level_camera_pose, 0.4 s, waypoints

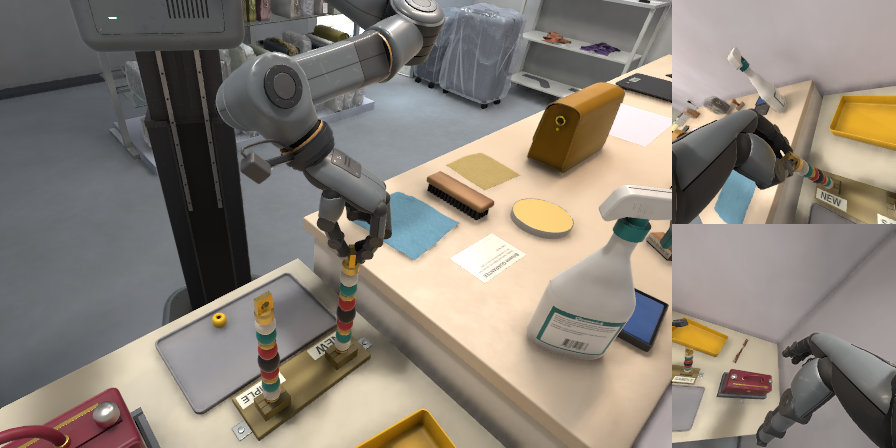R -323 56 360, 0 100 0, 24 0 -97, 96, tips 17 -13 122, 29 106 123, 6 107 125, -18 107 121. L 35 360 415, -1 100 0, -100 -1 8, 5, tips 17 -37 122, 25 -60 124, 6 -58 123, -13 -40 66. Base. Camera 606, 3 61 79, 100 -4 0
R419514340500600500524500403096t500500500i500500500m500500500r500500500 L509590354499600500400499508005t500500500i500500500m500500500r500500500 B500500500

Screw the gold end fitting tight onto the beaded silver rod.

L509590354499600500413499550000t504471486i499517493m500513494r500500497
